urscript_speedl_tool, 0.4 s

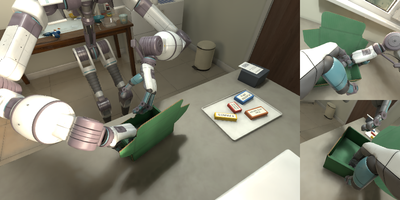R -124 609 360, 0 100 -1, 80 1 60, 19, tips 22 35 152, 29 74 154, 6 75 153. L -102 469 482, -69 63 -34, -61 -26 75, 71, tips 21 -12 153, 30 -103 154, 6 -103 154. Base. Camera 1420, -3 69 72, 100 5 0

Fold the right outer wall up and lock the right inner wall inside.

speedl(in_tool([0.000, 0.000, 0.000, 0.00, 0.00, 0.00]), a=5) # right
rq_move(246) # right
set_thumb([0.000, 0.000, 0.000]) # right
set_index([0.000, 0.000, 0.000]) # right
set_middle([0.000, 0.000, 0.000]) # right
speedl(in_tool([0.045, 0.022, 0.057, 0.06, 0.50, -0.50]), a=5) # left
rq_move(103) # left
set_thumb([0.000, 0.000, 0.000]) # left
set_index([0.000, 0.000, 0.000]) # left
set_middle([0.000, 0.000, 0.000]) # left
set_base([0.000, 0.000, 0.000])
